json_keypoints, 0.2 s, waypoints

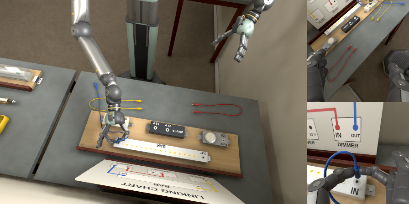R 774 46 937, 90 24 -37, 26 -97 -1, 5, tips 0 -14 129, 23 78 145, 0 9 132, -23 77 145. L 300 482 1147, 56 -39 -73, -74 -64 -23, 126, tips 0 76 145, 23 -74 147, 0 -74 147, -23 -74 147. Base. Camera 937 195 1722, -46 -2 -89, -16 99 6
{"right": {"points": [666.5, 16.6, 981.7, 770.6, 58.1, 936.9, 777.2, 33.5, 936.7], "thumb": [0.0, -14.0, 129.2], "index": [23.0, 77.6, 145.4], "middle": [0.0, 9.2, 131.8], "ring": [-23.0, 76.8, 145.2]}, "left": {"points": [232.3, 528.6, 1234.7, 246.0, 435.6, 1130.3, 353.4, 528.9, 1163.4], "thumb": [0.0, 75.7, 144.9], "index": [23.0, -74.1, 146.5], "middle": [0.0, -74.1, 146.5], "ring": [-23.0, -74.1, 146.5]}, "base": [0.0, 0.0, 0.000]}

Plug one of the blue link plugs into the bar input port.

{"right": {"points": [660.7, 16.8, 973.6, 768.2, 56.3, 936.3, 773.4, 37.0, 936.1], "thumb": [0.0, -2.4, 122.7], "index": [23.0, 77.5, 145.4], "middle": [0.0, -9.8, 119.3], "ring": [-23.0, 76.2, 145.5]}, "base": [0.0, -0.1, 0.000]}
